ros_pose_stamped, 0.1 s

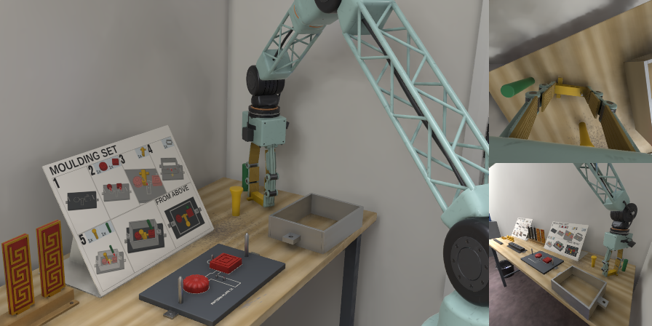R 343 -845 27, 1 0 -100, -42 91 0, 79. Base. Camera 515 907 702, -7 -95 -31, -100 6 2
pose: {position: {x: 0.3432, y: -0.8448, z: 0.0275}, orientation: {x: -0.214, y: 0.977, z: 0.000, w: 0.003}}
gripper: {position: 0.0792}
base: {forward: 0.0000, left: 0.0000, turn_left: 0.000}

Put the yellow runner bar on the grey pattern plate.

pose: {position: {x: 0.3432, y: -0.8448, z: 0.0345}, orientation: {x: -0.214, y: 0.977, z: 0.000, w: 0.003}}
gripper: {position: 0.0674}
